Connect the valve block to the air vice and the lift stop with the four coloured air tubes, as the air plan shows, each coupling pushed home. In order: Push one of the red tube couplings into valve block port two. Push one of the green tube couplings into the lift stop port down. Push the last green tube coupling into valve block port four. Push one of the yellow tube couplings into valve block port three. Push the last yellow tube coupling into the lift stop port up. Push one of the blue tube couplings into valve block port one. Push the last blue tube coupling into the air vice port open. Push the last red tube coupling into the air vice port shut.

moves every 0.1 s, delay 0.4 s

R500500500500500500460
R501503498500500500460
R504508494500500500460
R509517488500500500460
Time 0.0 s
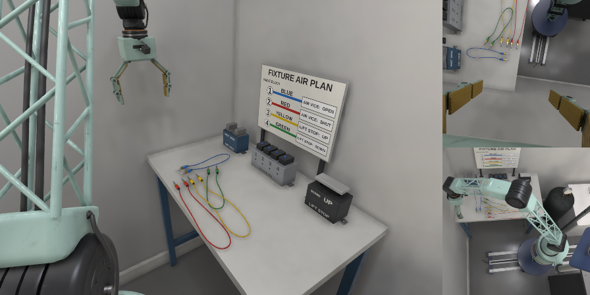C529 R423579501500600500415500447176e435447394

R515527481501500500460
R519533476501500501460
R520536474501500501460
R521537473501500500460
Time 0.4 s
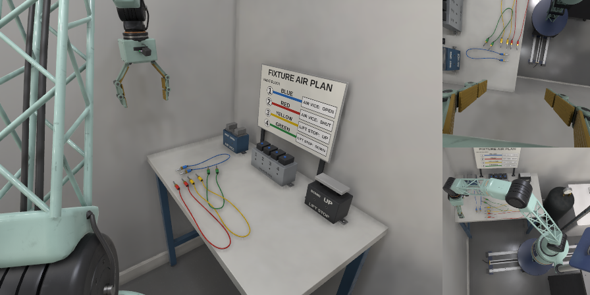C529 R425583498500600500415500447145e436446393

R521537472500500500460
R521537472500500500460
R521538473500500500460
R520538473500500500469
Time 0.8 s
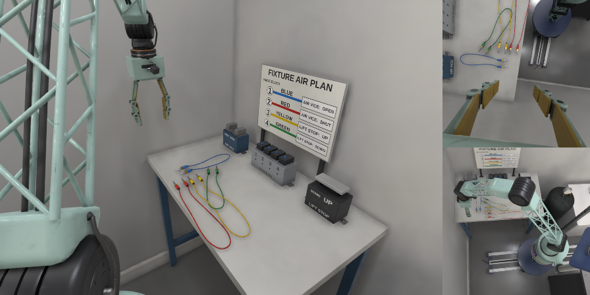C529 R433598488499600502415500447087e440444391

R521537473
R521537473500500500500
R520536474
R519534475
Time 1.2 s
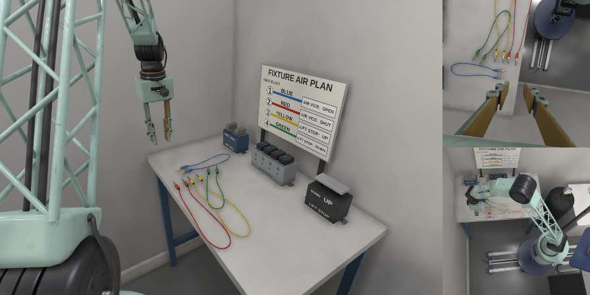C529 R442615476498600502415500447029e445445392

R517531477500501499500
R516527480
R514525482
R511520485
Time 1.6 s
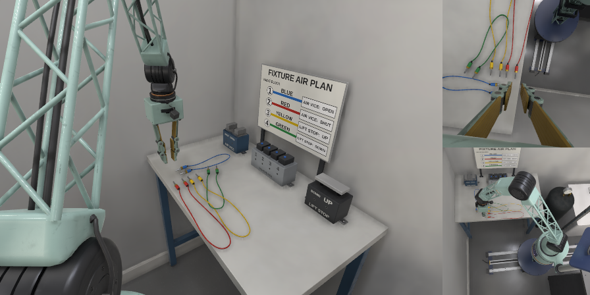C529 R450630464498600503415499447027e450448396

R507513490
R503506495
R501503498
hold
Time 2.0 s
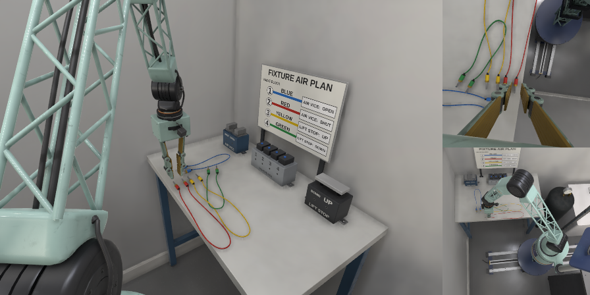C529 R456641457498600503415500448027e454452400

hold
hold
R500505500
R500511501
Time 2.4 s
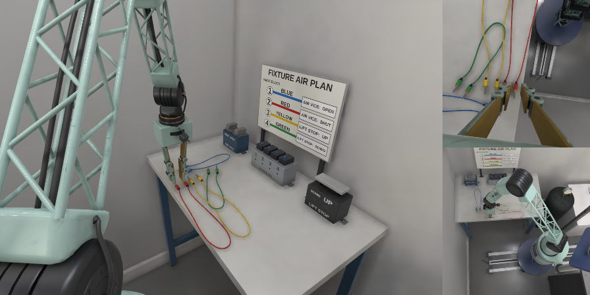C529 R457643455498600503415500448027e455452401

R499518502
R499521503
R499520502501499501500
R500517501
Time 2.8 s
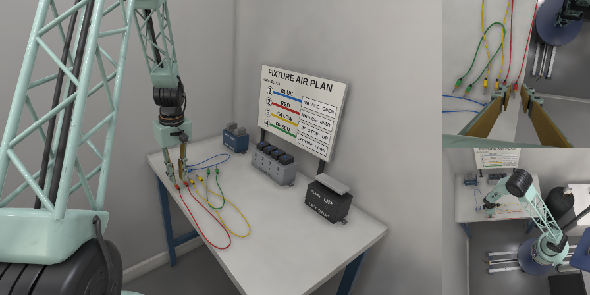C529 R457645455498600503415500448027e455454403

R500511500501500500500
R500508500
R500504500
hold
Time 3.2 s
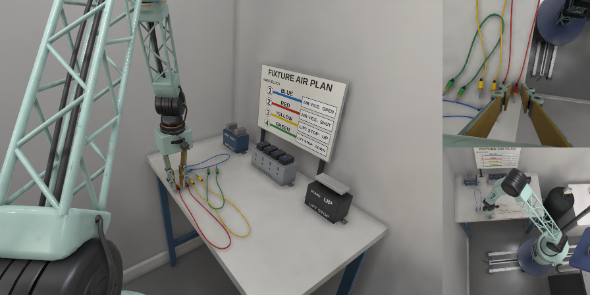C529 R457653456498600503415500447027e455460409

hold
R500500500500500500480
hold
hold
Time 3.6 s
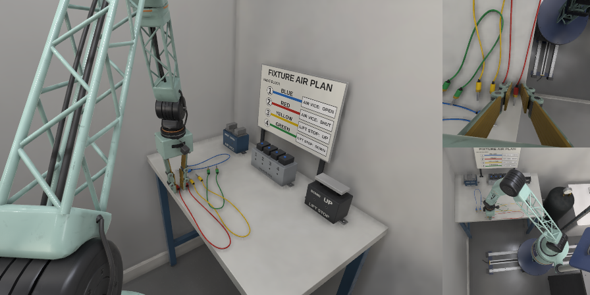C529 R457655456498600503415500447027e455461410

hold
hold
hold
hold
hold
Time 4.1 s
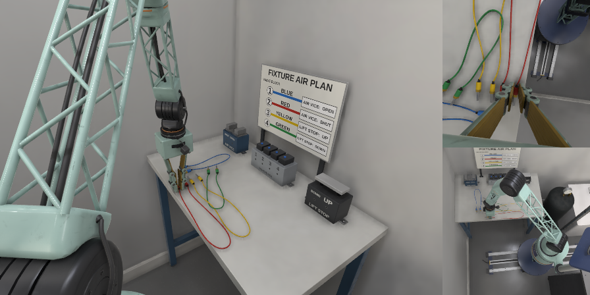C529 R457655456498600503415500447013e455461410

R500497500
R500493500
R503486500500502500500
R508479502500505500500
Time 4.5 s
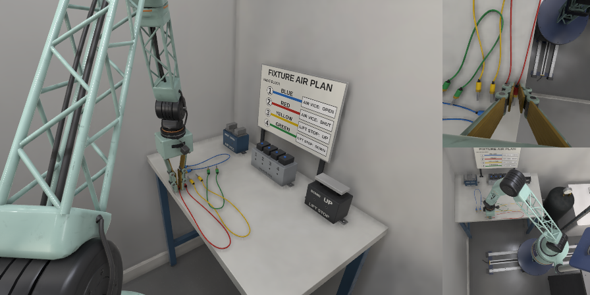C529 R457655456498600503415500447013e455461410

R514471503499509500500
R520466505499513500500
R528467507499518500500
R535470509499521500500
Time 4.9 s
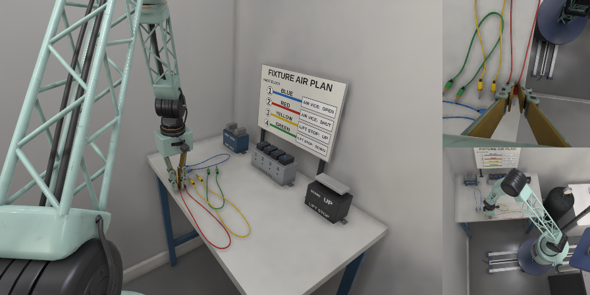C529 R457651456498600504414500449013e456457406

R542476510499525500500
R546480512499527499500
R549486512499529499500
R550491512498530498500
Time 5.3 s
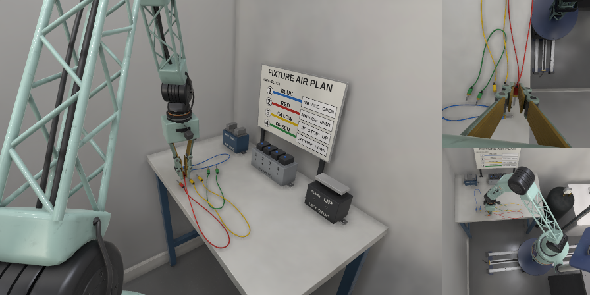C529 R467637459498600504405499469013e462450397

R551498513499530498500
R551504513499529498500
R551511513500529498500
R550516513501529498500
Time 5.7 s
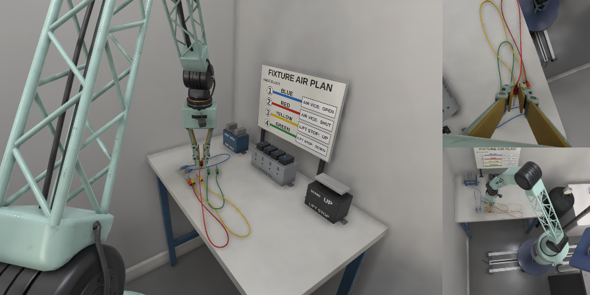C529 R487629463498600502400498509013e473449394

R548520513501528498500
R544520512501526498500
R538520512501522498500
R532519512501517498500
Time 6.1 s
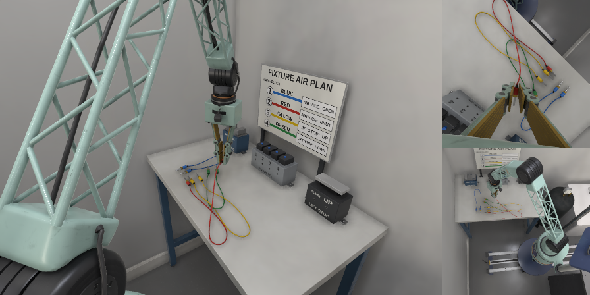C529 R508631468499600501414499550013e485456399

R524517512501513498500
R517515510501509498500
R511511507501506498500
R507506505501504498500
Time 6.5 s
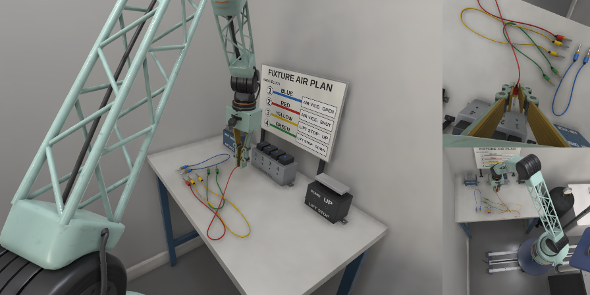C529 R526639473499600500437499577013e496466404

R503503502
hold
hold
hold
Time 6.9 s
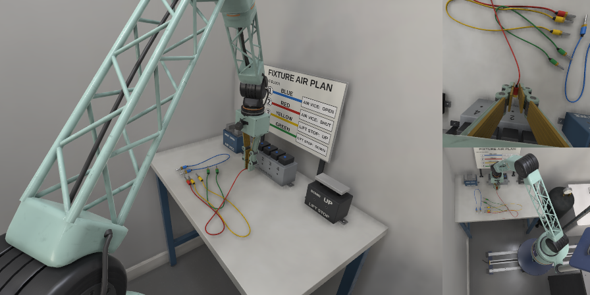C529 R533645477501600500447500585013e499470407

hold
hold
hold
R501500501
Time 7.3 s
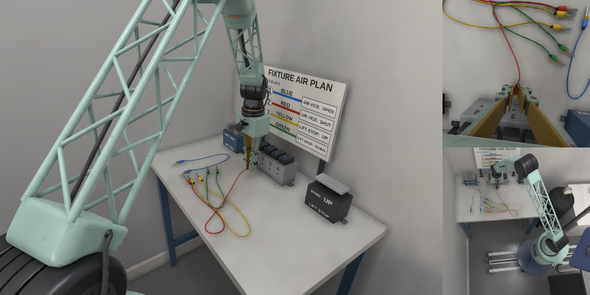C529 R533645477502600501448500585013e499470407

R503500502
R505500503
R505500504
R505500504
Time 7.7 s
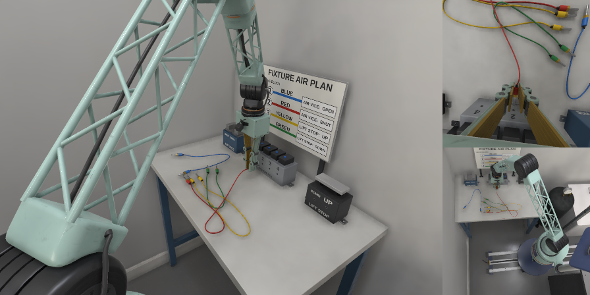C529 R533645477502600501448500585013e499471408

R505500504
R505500503
R505500503
R505500503
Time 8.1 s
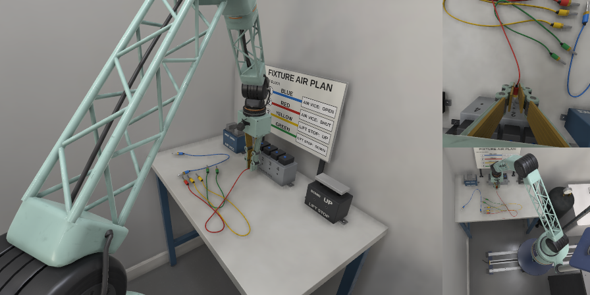C529 R535645479501600501448500585013e501472408

R505500504
R505500503
R505500503
R506500503
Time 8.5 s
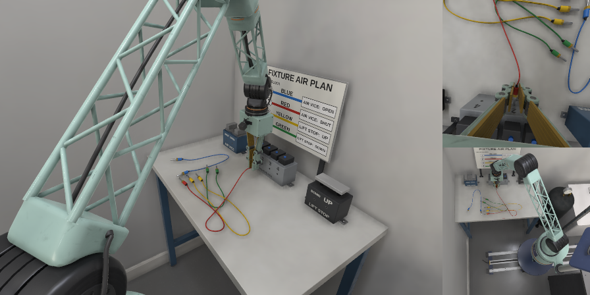C529 R537645480501600501448500585013e502473408

R506500504
R506500504
R506500504
R507500504
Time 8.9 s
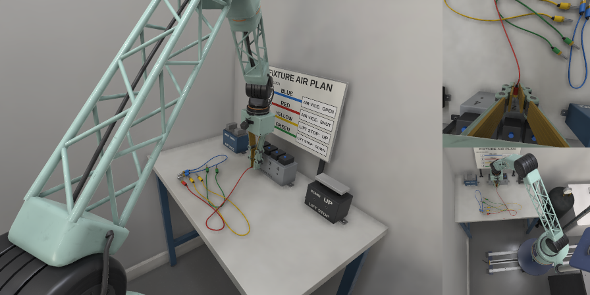C529 R539645481501600501448500585013e503474409

R509500505
R500500500500500500500
R498500498501500500500
hold
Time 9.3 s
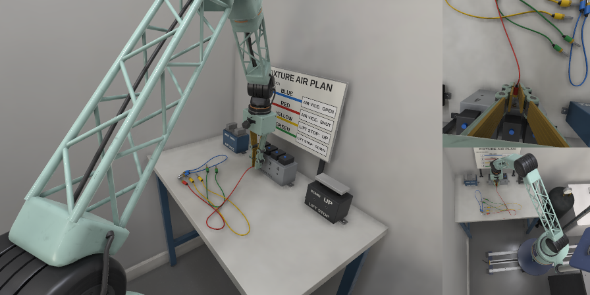C529 R540645482501600500448500585013e504475409

hold
hold
hold
R497500498
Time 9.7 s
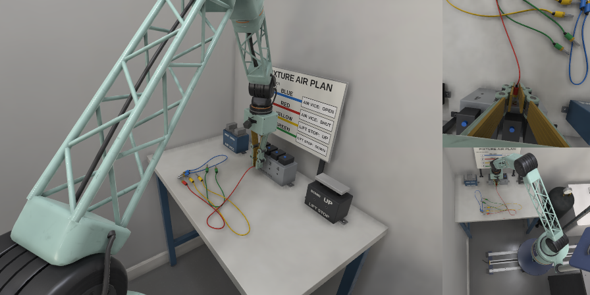C529 R541645482501600502447499585013e504474409

R497500497
R497500497
R497500497
hold
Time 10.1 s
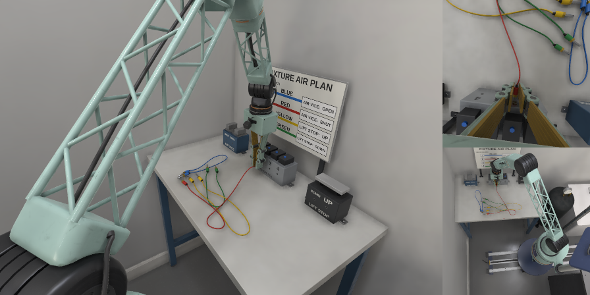C529 R541645482501600501447499585013e504474409

hold
hold
R500500500500500500500
hold
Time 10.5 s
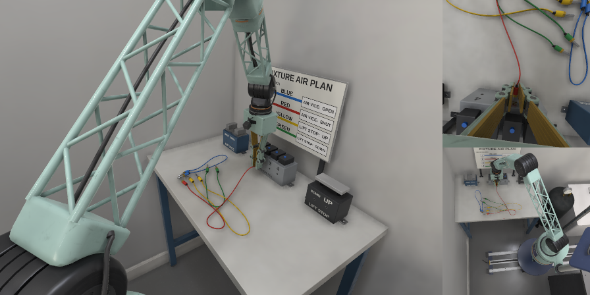C529 R541645482501600502447499585013e503474409

hold
hold
hold
R498500499499500500515
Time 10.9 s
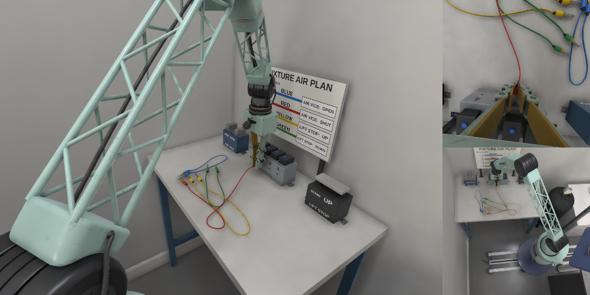C529 R541645482502600502448499585013e503474409

R497500498499500500510
R498500498
R501500500499500501500
hold
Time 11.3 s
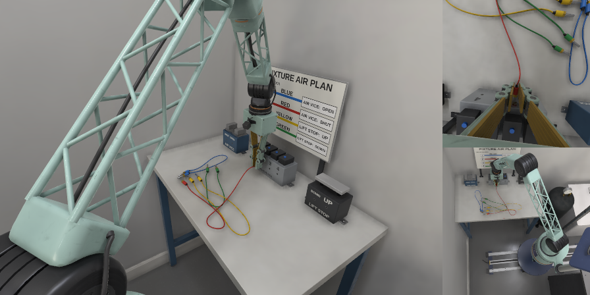C529 R541645482502600501448500585013e503474409

R500501501500500501480
hold
R500500500500500500500
hold
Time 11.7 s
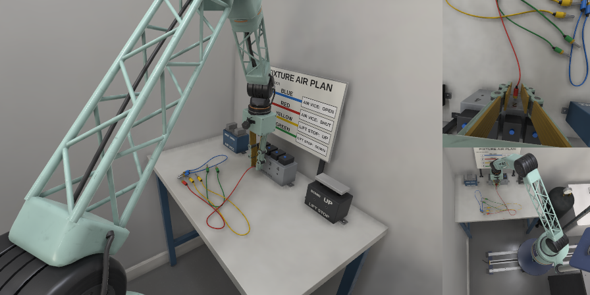C529 R540645482501600500448501585024e503475409

hold
hold
hold
R502500501
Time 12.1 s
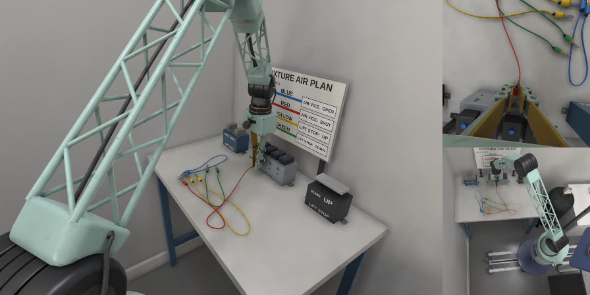C529 R540645482501600500448500585013e504475409

R504500502
R506500503
R508500505
R509500505
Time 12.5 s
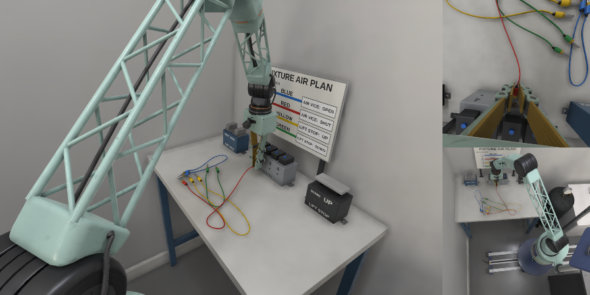C529 R540645482501600500448500585013e504475410

R509500506501500499500
R508500505
R509500506
R500500500500500500500
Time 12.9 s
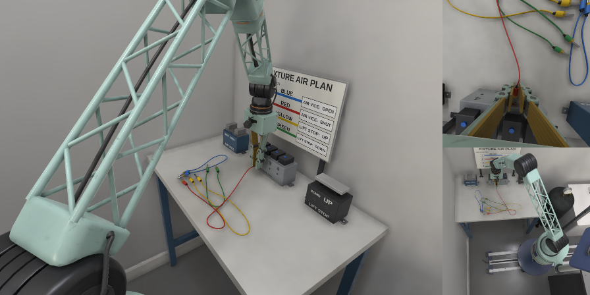C529 R541645483500600499447501585013e505476410

R499500499501500499500
hold
hold
hold
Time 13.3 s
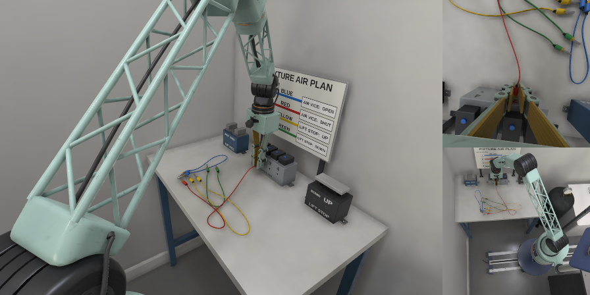C529 R543645484499600499447501585013e506477410

hold
hold
hold
hold
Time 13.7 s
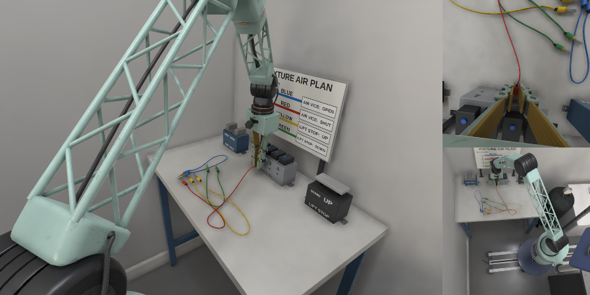C529 R543645483500600500447500585013e505476410

hold
R500500500500500500500
hold
hold
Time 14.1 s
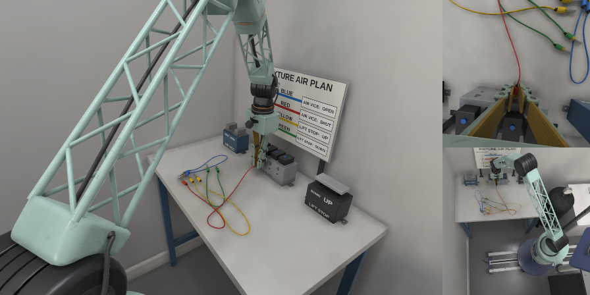C529 R543645483500600500447500585013e505476410

hold
R500500500500500500514
R499499499
R498495499500501500500
R496490498
R491484494
R484480490500499500500
R478479489500496500500
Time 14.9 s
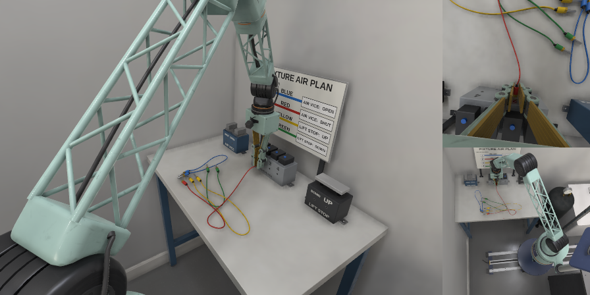C529 R542645483500600500447500585023e505476409

R476483491500493500500
R477491496500488500500
R479497500499484500500
R482500504499482500500
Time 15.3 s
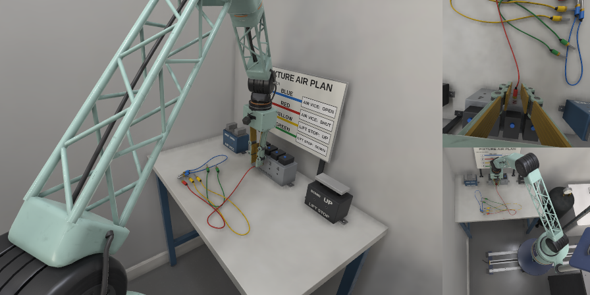C529 R537638480501600501447500585027e500468405

R482501505499481500500
R482501505500481500500
R482501505501481500500
R482501505501481500500
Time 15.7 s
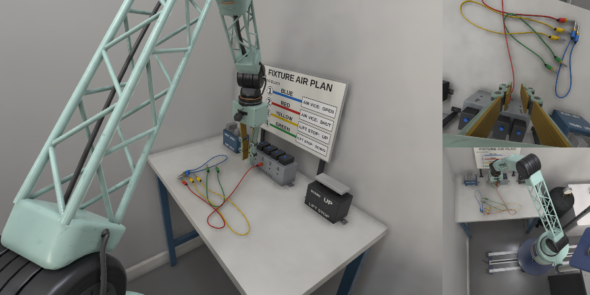C529 R528635479502600502431500573027e494464404

R482501504501481500500
R483501504500481501500
R482501505500481501500
R482501505501481500500
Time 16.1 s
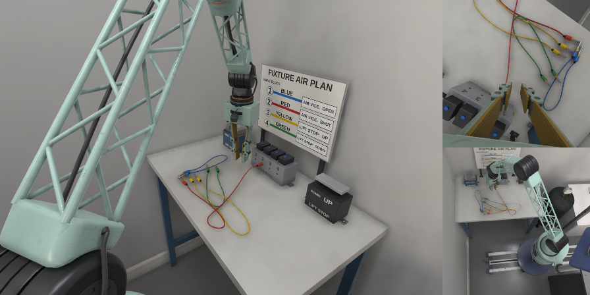C529 R520635481502600502414500550027e489463405

R481502505501481500500
R481504505501481501500
R479508505500482501500
R478512505500482501500
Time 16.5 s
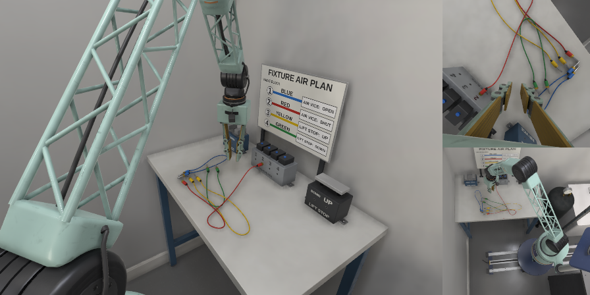C529 R513635484501600503403500524027e485463406

R477515506501483500500
R482513505501488500500
R488508503500492501500
R495503501500496501500
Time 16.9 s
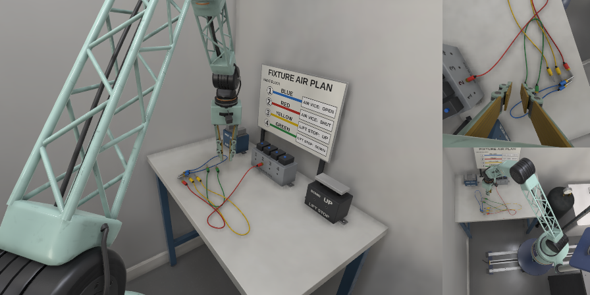C529 R504638486500600504400500496027e481465409

hold
hold
hold
R500501500
